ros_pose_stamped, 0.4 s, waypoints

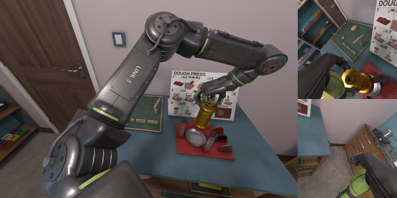R 423 -296 251, 0 0 -100, 100 0 0, 96, tips 15 -12 123, 21 106 124, 4 106 125, -13 107 122, -28 104 102. L 501 192 261, 6 -6 -100, 46 -89 8, 47, tips 14 -13 125, 24 -76 125, 6 -76 125, -10 -43 56, -22 -42 51. Base. Head 51 38. Camera 78 65 573, 50 61 -62, 77 -63 0
right_pose: {position: {x: 0.4231, y: -0.2963, z: 0.2510}, orientation: {x: -0.707, y: -0.707, z: 0.000, w: 0.001}}
right_gripper: {position: 0.0960}
right_thumb: {thumb_x: 0.0150, thumb_y: -0.0120, thumb_z: 0.1231}
right_index: {index_x: 0.0211, index_y: 0.1056, index_z: 0.1242}
right_middle: {middle_x: 0.0040, middle_y: 0.1063, middle_z: 0.1253}
right_ring: {ring_x: -0.0125, ring_y: 0.1067, ring_z: 0.1216}
right_little: {little_x: -0.0281, little_y: 0.1044, little_z: 0.1022}
left_pose: {position: {x: 0.5011, y: 0.1923, z: 0.2612}, orientation: {x: 0.971, y: 0.235, z: 0.020, w: 0.037}}
left_gripper: {position: 0.0475}
left_thumb: {thumb_x: 0.0142, thumb_y: -0.0133, thumb_z: 0.1246}
left_index: {index_x: 0.0242, index_y: -0.0757, index_z: 0.1252}
left_middle: {middle_x: 0.0060, middle_y: -0.0758, middle_z: 0.1249}
left_ring: {ring_x: -0.0101, ring_y: -0.0430, ring_z: 0.0559}
left_little: {little_x: -0.0219, little_y: -0.0420, little_z: 0.0509}
base: {forward: 0.0000, left: 0.0000, turn_left: 0.000}
head: {pan: 0.886, tilt: 0.665}

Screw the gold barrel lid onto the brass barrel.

right_pose: {position: {x: 0.4228, y: -0.2964, z: 0.2511}, orientation: {x: -0.707, y: -0.707, z: 0.000, w: 0.001}}
left_pose: {position: {x: 0.5012, y: 0.1919, z: 0.2529}, orientation: {x: 0.971, y: 0.235, z: 0.020, w: 0.037}}
left_gripper: {position: 0.0322}
left_thumb: {thumb_x: 0.0160, thumb_y: -0.0364, thumb_z: 0.1207}
left_index: {index_x: 0.0226, index_y: -0.0658, index_z: 0.1235}
left_middle: {middle_x: 0.0057, middle_y: -0.0660, middle_z: 0.1224}
left_ring: {ring_x: -0.0104, ring_y: -0.0424, ring_z: 0.0562}
left_little: {little_x: -0.0215, little_y: -0.0419, little_z: 0.0511}
